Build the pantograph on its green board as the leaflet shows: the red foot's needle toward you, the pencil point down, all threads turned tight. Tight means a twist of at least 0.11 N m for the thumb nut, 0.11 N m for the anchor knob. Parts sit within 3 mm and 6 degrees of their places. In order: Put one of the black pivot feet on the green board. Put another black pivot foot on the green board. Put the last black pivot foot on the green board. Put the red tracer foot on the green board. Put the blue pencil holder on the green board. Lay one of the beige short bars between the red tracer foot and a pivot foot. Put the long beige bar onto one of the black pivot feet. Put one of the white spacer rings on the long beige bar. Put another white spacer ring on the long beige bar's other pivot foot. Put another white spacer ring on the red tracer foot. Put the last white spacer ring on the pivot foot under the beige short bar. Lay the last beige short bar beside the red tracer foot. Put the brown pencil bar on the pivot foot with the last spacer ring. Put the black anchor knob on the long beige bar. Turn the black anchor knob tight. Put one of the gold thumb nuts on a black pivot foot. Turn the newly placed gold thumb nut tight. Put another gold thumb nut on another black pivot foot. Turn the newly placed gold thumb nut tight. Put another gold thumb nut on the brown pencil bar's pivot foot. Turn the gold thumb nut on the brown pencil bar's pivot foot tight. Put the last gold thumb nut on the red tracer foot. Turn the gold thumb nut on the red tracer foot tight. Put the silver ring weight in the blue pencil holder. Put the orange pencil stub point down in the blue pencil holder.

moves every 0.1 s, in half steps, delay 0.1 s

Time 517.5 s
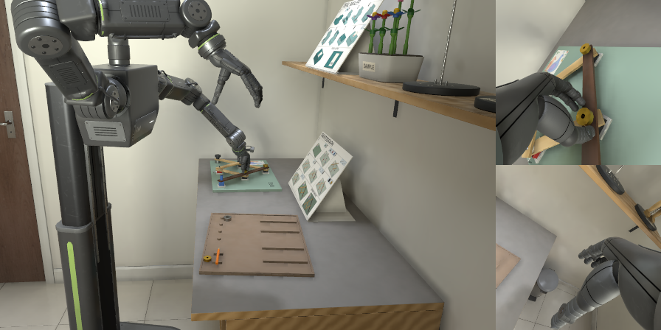C518 R498536475500600500600500490080t513490603i518589604m503590605r489590602l476588586e407499444 L504651701501600500476500403031t513482604i519439605m505439605r492467553l482467547e439557684

L498500499499406502500r500500502l500500501e555530466
L498500499499438502500l500500501
Lr500500501l501500502
hold
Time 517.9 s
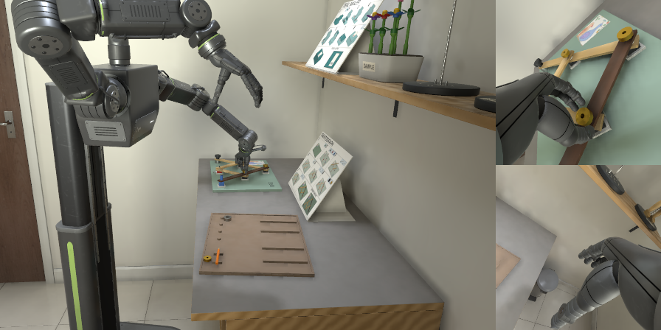C518 R498536475500600500600500490080t513490603i518589604m503590605r489590602l476588586e407499444 L504652701500600500527500404031t513482604i519439605m505438605r492467555l482467549e449563679

L498498499
hold
Lt500498501i501503500m500503500
Lt500496501i501505500m500505500
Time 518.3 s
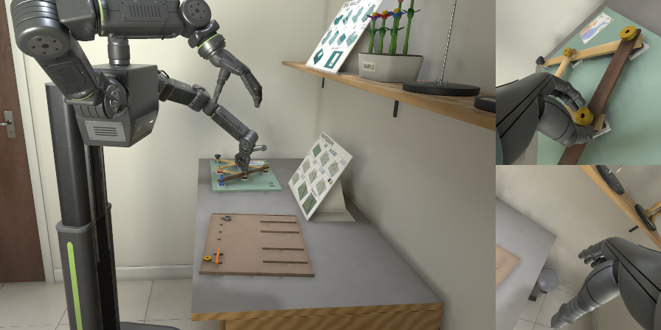C518 R498536475500600500600500490080t513490603i518589604m503590605r489590602l476588586e407499444 L504652701500600500528500404030t513482604i520439605m505439605r492466556l482467550e449563678

Lt500496500i500505500m500505500
Lt500494500i500505500m500505500
Lt500495500i500505500m500505500
Lt500496500i500505500m500505500
